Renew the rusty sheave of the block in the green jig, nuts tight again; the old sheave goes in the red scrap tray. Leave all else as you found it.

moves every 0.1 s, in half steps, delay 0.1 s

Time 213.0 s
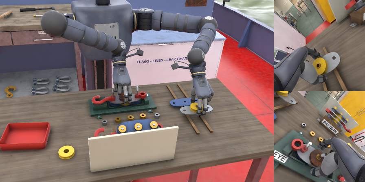C532 R491669505500600500525500403073t515503624i524590625m507590625r490540566l478539560e425583491 L568668483500600498476502597054t515488625i523420626m506419625r490457556l478458551e593610582

hold
Rt500506500i500495500m500495500
hold
Rt500506500i500495500m500495500
Rt500505500i500495500m500495500
Rt500505500i500495500m500495500
Rt500505500i500495500m500495500
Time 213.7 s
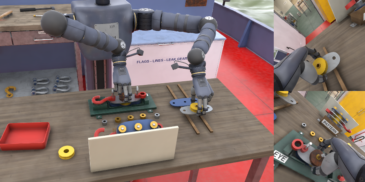C532 R491669505500600500525500403060t515510624i524584625m506584625r490540566l478539560e425583491 L568668483500600498476502597054t515488625i523420626m506419625r490457556l478458551e593610582

Rt500504500i500495500m500495500
Rt500499500i500495500m500495500
Ri500499500m499500500
Rt501510499i499496499m500497499r500500499l501500499
Rt502522497i499493499m500493498r500500497l501500497
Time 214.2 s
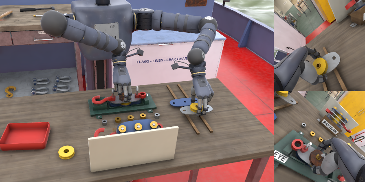C532 R491669505500600500525500403053t515511624i524578626m506578625r490540566l478539560e425583491 L568668483500600498476502597054t515488625i523420626m506419625r490457556l478458551e593610582

Rt502528495i499489498m500488497
R500498500i499488498r500500497l501500497
R500494500t501526495i499486498m500486497r500500497l501500497
hold
Rr500500497l500500498
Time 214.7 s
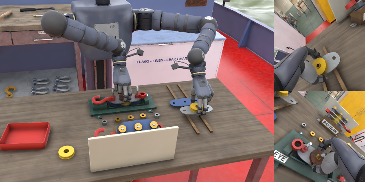C532 R491668505500600500525500403049t515515624i524578625m506578625r490540562l479539556e425582491 L568668483500600498476502597054t515488625i523420626m506419625r490457556l478458551e593610582

Rt502527494r500501497l500500498
hold
Rr500501498l500501498
R498484502
R498458502
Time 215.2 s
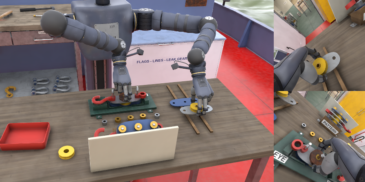C532 R491668505500600500525500403048t515515624i524578625m507578625r490541558l479540553e425582491 L568668483500600498476502597054t515488625i523420626m506419625r490457556l478458551e593610582

R500436500r500501499l500501499 L498496502
R500422500
R498428494e469458516
R497452482t503527494m499486496r499501499l500501499e469474508
R494478460e466496498
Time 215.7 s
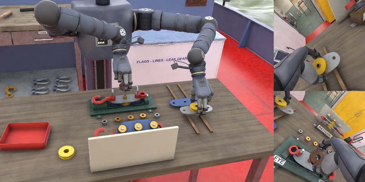C532 R491653504500600499525499403048t515515624i524578625m507578625r490542557l478541551e419573495 L568668483500600498476502597054t515488625i523420626m506419625r490457556l478458551e593610582

R490498431e459512490
R489514413e457522485
R487524407e461528484
R487532409e469532484
R489538415
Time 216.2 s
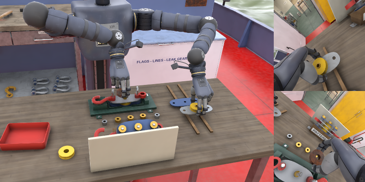C532 R489653486500600500525500403048t515515624i524578625m506578625r490543556l478542551e409577492 L568668483500600498476502597054t515488625i523420626m506419625r490457556l478458551e593610582

R490536429
R493526448
R496514470
hold
hold
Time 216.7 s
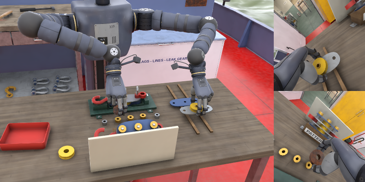C532 R487661469500600500525500403048t515515624i524578625m506578625r490543556l478542551e405584489 L568668483500600498476502597054t515488625i523420626m506419625r490457556l478458551e593610582

R500498502
hold
R488498497500502500500
R466496492500504500500
R439496484500506498500
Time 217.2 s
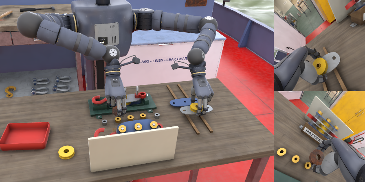C532 R485661469500600500524500403048t515515624i524578625m506578625r490543556l478542551e404584489 L568668483500600498476502597054t515488625i523420626m506419625r490457556l478458551e593610582

R413496477500510498500
R397498472500512500500t501527494r500501500e411500519
R393498472500512500500e408502525
R395498472500510500500
R395498472500510502500
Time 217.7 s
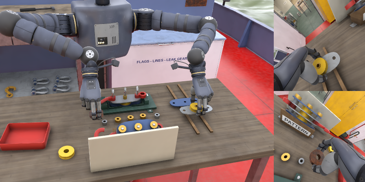C532 R461661462501600500515500401048t515515624i524578625m506578625r490543556l478542551e383585493 L568668483500600498476502597054t515488625i523420626m506419625r490457556l478458551e593610582

R395500472502510502500e408530537
R396498470500512500500e409540541
R396498470500512500500
R395498472500510500500e423544550
R395498472500510500500e427546554
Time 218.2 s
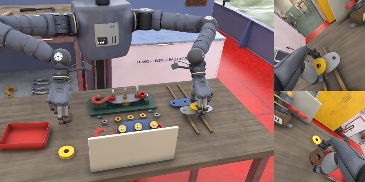C532 R433661454500600500505500400048t515515624i524578625m506578625r490543556l478542551e359593503 L568668483500600498476502597054t515488625i523420626m506419625r490457556l478458551e593610582

R393498472500512502500
R395498472500512502500
R399498472500512500500
R413498475498510500500
R435498482498506500500
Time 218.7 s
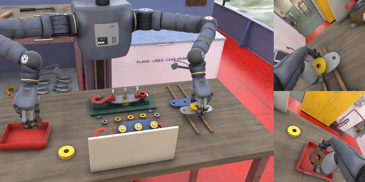C532 R405661446500600500494500400048t515515624i524578625m506578625r490543556l478542551e342603518 L568668483500600498476502597054t515488625i523420626m506419625r490457556l478458551e593610582

R463498490500504500500 Lt503470494i499516497m499515497
R486498497
R498498500
hold
hold
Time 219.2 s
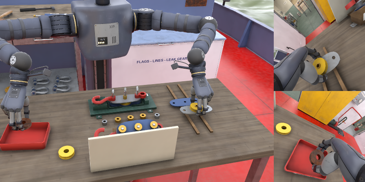C532 R399661444501600500492500400048t515515624i524578625m506578625r490543556l478542551e339606522 L568668483500600498476502597054t516489625i523420625m505420626r490457556l478458551e593610582

R506516502
R514536505
R514554503
R508560500
R502552502
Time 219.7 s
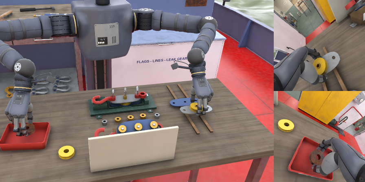C532 R401670444500600500492500400048t515515624i524578625m506578625r490543556l478542551e340606520 L568668483500600498476502597054t516489625i523420625m505420626r490457556l478458551e593610582

R498534502
R498514502 Lt501470494
R500504502
hold
hold
R500500500t501520497i499490499m500490498
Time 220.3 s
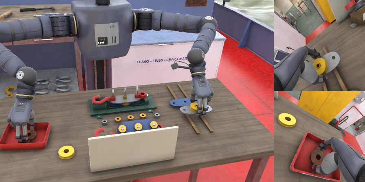C532 R401677445500600500492500400049t515514624i524578625m506578625r490543556l478542551e341608519 L568668483500600498476502597054t515489625i523420625m505420626r490457556l478458551e593610582

Rt500507499i500497499m500496499
Rt500499500i500501500m500501500
Rt500498500i500502500m500502500
Rt500497500i500503500m500503500
Rt500497500i500504500m500504500
Rt500489500i500511500m500511500r500498503l500498504
Rt500487500i500511500m500511500r500499503l500499503
Rt501488499r500498506l501498506
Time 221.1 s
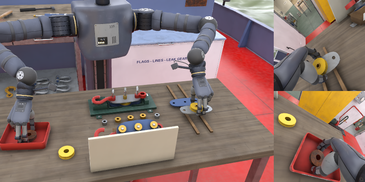C532 R401677444500600500492500400066t515506625i524587625m506587625r490542558l478541553e341608519 L568668483500600498476502597054t515489625i523420625m505420626r490457556l478458551e593610582

Rt501491499i499503500r500499503l501500503 Lt500470494m500514496
R500496502t501491499m500506500r500500502l500500503
R498482500m501507500r500500502l500500502
R500464498t500491498m501508499
R510452495500498500500m501507499r500500502
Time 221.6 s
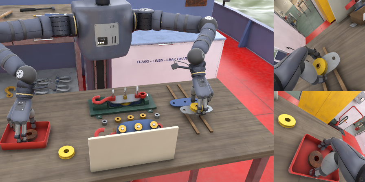C532 R401674444500600500492500400077t516499625i523592625m506590626r490541563l478540558e341607519 L568668483500600498476502597054t514489624i523420625m506420625r490457556l478458551e593610582

R525452489500494502500t499498500i500499500m500502500r500499503l501499502
R550466475500490500500t500512502i500495500m499494500r500499501l501499500
R570486462500486500500t500523502i500491501m499488500r500500498l501500498
R581496455500482500500t500505501i500499500m500498500r500500501l500500501
R585500455500482500500t500495499i500505500m500504500 Lt503470494i499515498
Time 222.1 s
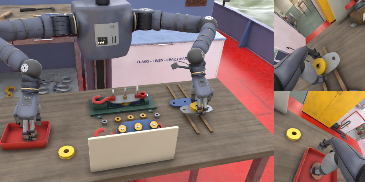C532 R413666438500600500500500400062t515510625i523586626m506587625r490540564l479539558e347603512 L568668483500600498476502597054t514489624i523420625m506420625r490457556l478458551e593610582

R585500455500482500500r500500502l500500502
R585498457498482500500
R581500459498484500500e569488454
R572504462500486498500e564490462
R550514473500488498500
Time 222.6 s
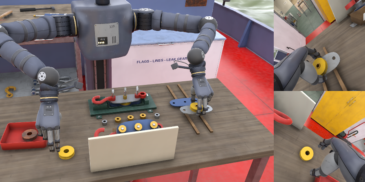C532 R435666426500600500516500401077t515501624i523592626m506593625r490540566l478539560e365600498 L568668483501600498476502597054t514489624i524420625m506420625r490457556l478458551e593610582

R527520486498490500500
R510514495
hold
hold
hold
R500518506
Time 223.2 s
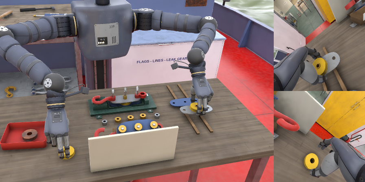C532 R441669423500600500522500402077t515501624i523592626m506593625r490540566l478539560e372600494 L568668483500600498476502597054t514489624i524420625m506420625r490457556l478458551e593610582

R499536512
R497542512 Lt504470494m500515496
R498534508
R500518504
R500506502
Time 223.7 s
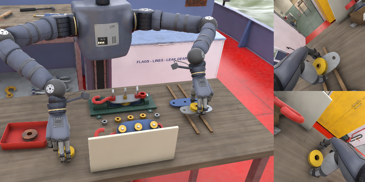C532 R440677425500600500522500402077t515501624i523592626m506593625r490540566l478539560e372603493 L568668483500600498476502597054t516489625i524420625m506420625r490457556l478458551e593610582

hold
hold
Rt500505500i500497500m500496500
Ri500496500m500495500
Rt500505500m500495500 Lt501469494
Rt500505500i500496500m500495500
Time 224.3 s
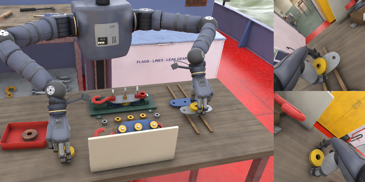C532 R441678425500600500522500402070t515505624i523590626m506590625r490540566l478539560e372604493 L568668483500600498476502597054t516489625i524420625m506420625r490457556l478458551e593610582

Rt500505500m500495500
Rt500505500i500496500m500495500
Rt500504500i500496500m500495500
Rt500504500i500496500m500495500
Rt500504500i500496500m500495500
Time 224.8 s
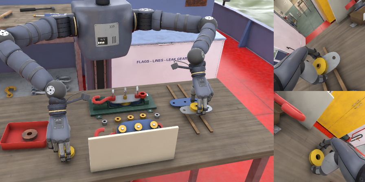C532 R441678425500600500522500402057t515511624i523584626m506582625r490540566l478539560e372604493 L568668483500600498476502597054t516489625i524420625m506420625r490457556l478458551e593610582

Rt500504500i500496500m500495500
Rt500499500i500496500m500501500
Ri500495500m500501500
Rt499500500i500499500m500499500
Rt500509499i500497499m500495499r500500499l500500499
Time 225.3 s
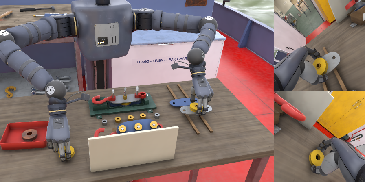C532 R441678425500600500522500402053t515511624i523579626m506580625r490540566l478539560e372604493 L568668483500600498476502597054t516489625i524420625m506420625r490457556l478458551e593610582

Rt501518498i500494499m500492498r500500497l501500497
Rt502522497i499491499m500490498
R500498502i499491499r500500497l501501497
R500494502t501521497i499489499m500489498r500500497l501500497
R500492500l501500498
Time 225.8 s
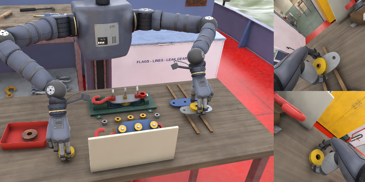C532 R441678425500600500522500402049t516515624i524578625m506578625r490540562l479540556e372604493 L568668483500600498476502597054t516489625i524420625m506420625r490457556l478458551e593610582

R500494500t501521496r500500497l500500498 Lt500470494
hold
Rr500501497l500500498
hold
R498496500r500501498l500501498
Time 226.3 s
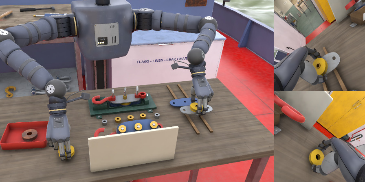C532 R441677425500600500522500402049t516515624i524578626m506578625r490541558l479540553e372603493 L568668483500600498476502597054t514489624i524420625m506420625r490457556l478458551e593610582

R498482502
R500466504
R509450515r499501499l500501499
R518442529
R535452554 Lt503470494
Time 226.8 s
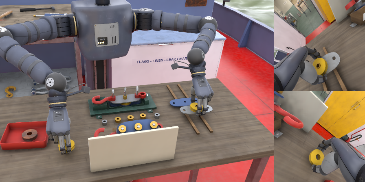C532 R441671426500600500522500402049t516515624i524578626m506578625r490541557l478541551e370601494 L568668483500600498476502597054t514489624i524420625m506420625r490457556l478458551e593610582

R548468577
R555476587502498500500e512476499
R555478589e520476495
R555478589e524476493
R555478589500498500500e531478492
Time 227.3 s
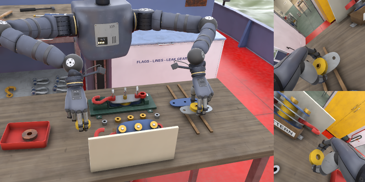C532 R455661448500600500523500403049t516515624i524578626m506578625r490542556l478541551e372595494 L568668483500600498476502597054t515489625i524420625m506420625r490457556l478458551e593610582

R557478589e541478488
R557478587e547476487
R555478587e553476487
R555480589502498500500e559474489
R555480589e567472492
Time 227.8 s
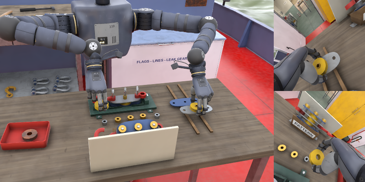C532 R470655471500600500524499403049t516515624i524578626m506578625r490542556l478541551e383589492 L568668483500600498476502597054t515489625i524420625m506420625r490457556l478458551e593610582

R557482589500498500500e575472492 Le500494500
R555488589
R551492583
R540498566
R527498546502498500500
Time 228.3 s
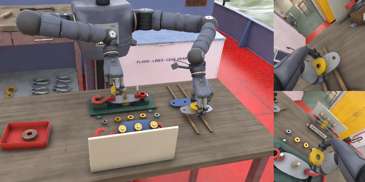C532 R484652494500600499525499403049t516515624i524578626m506578625r490542556l478541551e403582490 L568668483500600498476502597054t515489625i524420625m506420625r490457556l478458551e593609582

R513500523
hold
R498500500
hold
R502500504
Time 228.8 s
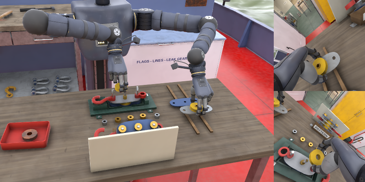C532 R487652498500600500525500403049t516515624i524578626m506578625r490542556l478541551e409582490 L568668483500600498476502597054t515489625i524420625m506420625r490457556l478458551e593609582

R509500517
R518504527
R518512529
R515522523
R507538512t502521496m500489497r500501500
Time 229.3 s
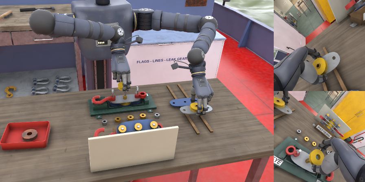C532 R490654504500600500525500403049t516515624i524578626m506578625r490542556l478541551e415582490 L568668483500600498476502597054t515489625i524420625m506420625r490457556l478458551e593609582

R502550504
R498546502
R498532500
R500516502
hold
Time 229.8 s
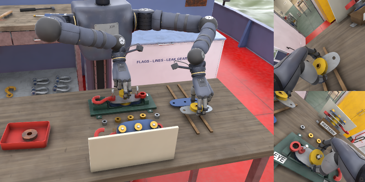C532 R491664505500600500525500403049t516515624i524578626m506578625r490543556l478541551e420588489 L568668483500600498476502597054t515489625i524420625m506420625r490457556l478458551e593609582

hold
R498500500
hold
R498502500
R498504500
R498506500
R498506500
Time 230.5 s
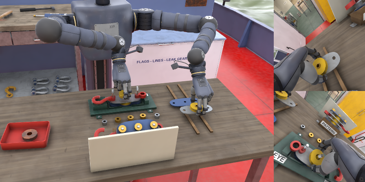C532 R491665504500600500525500403049t516515624i524578626m506578625r490543556l478541551e420588488 L568668483500600498476502597054t515489625i524420625m506420625r490457556l478458551e593609582

hold
hold
hold
R500504500
R500510500
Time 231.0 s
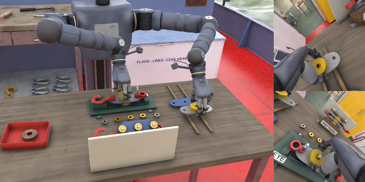C532 R491666504500600500525500403049t516515624i524578626m506578625r490543556l478541551e420589488 L568668483500600498476502597054t515489625i524420625m506420625r490457556l478458551e593609582

R500514500
R500514502
hold
hold
R500500500
